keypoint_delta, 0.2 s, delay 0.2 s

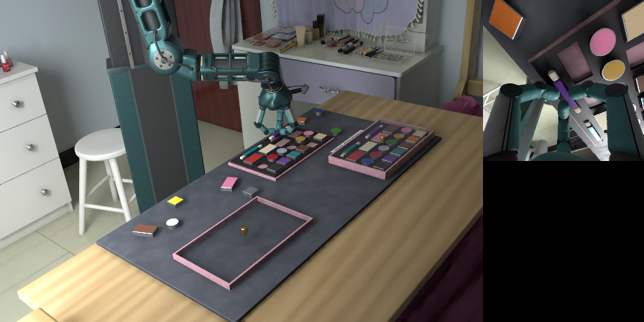R 38 704 1456, 1 100 2, -22 2 -98, 16, tips 0 -16 134, 15 9 135, -13 8 134. Base. Camera 730, -5 47 88, 100 10 0

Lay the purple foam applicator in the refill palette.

R500503500497500486503500514t500501499i495497497m503498498 B500500500
